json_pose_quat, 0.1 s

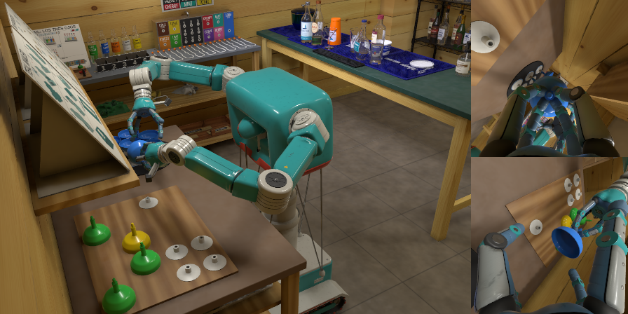R 504 -59 216, 20 67 -71, 88 19 43, 100, tips 0 -57 123, 96 0 109, 0 56 123, -95 0 110. L 554 61 194, 36 -83 -42, 93 29 22, 10, tips 0 13 123, 14 0 123, 0 -10 122, -10 0 121. Base. Camera 796 1289 871, -37 -79 -49, -89 45 -5
{"right": {"position": [0.504, -0.059, 0.216], "rotation": [0.114, -0.522, -0.764, -0.361], "gripper": 0.100, "thumb": [0.000, -0.057, 0.123], "index": [0.096, 0.000, 0.109], "middle": [0.000, 0.056, 0.123], "ring": [-0.095, 0.000, 0.110]}, "left": {"position": [0.554, 0.061, 0.194], "rotation": [0.484, 0.545, 0.642, -0.240], "gripper": 0.010, "thumb": [0.000, 0.013, 0.123], "index": [0.014, 0.000, 0.123], "middle": [0.000, -0.010, 0.122], "ring": [-0.010, 0.000, 0.121]}, "base": [0.000, 0.000, 0.000]}

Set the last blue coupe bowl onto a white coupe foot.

{"right": {"position": [0.511, -0.043, 0.224], "rotation": [0.155, -0.514, -0.732, -0.420], "ring": [-0.097, 0.000, 0.108]}, "left": {"position": [0.530, 0.064, 0.205], "rotation": [0.494, 0.457, 0.680, -0.292], "gripper": 0.001, "thumb": [0.000, 0.003, 0.118], "index": [0.000, 0.003, 0.115], "middle": [0.002, -0.002, 0.118], "ring": [-0.005, 0.003, 0.119]}}
